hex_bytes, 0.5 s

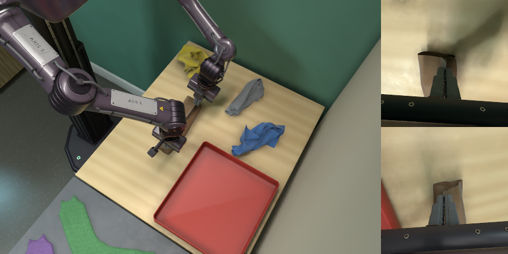R -60 1103 535, -10 98 17, -83 -18 53, 2. L 51 1105 724, -20 98 2, 83 18 -53, 2. Base. Camera 1957, 2 88 48, 100 -2 0

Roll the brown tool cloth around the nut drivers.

809795890800800800FFF81186C88B800800800FFF800800800
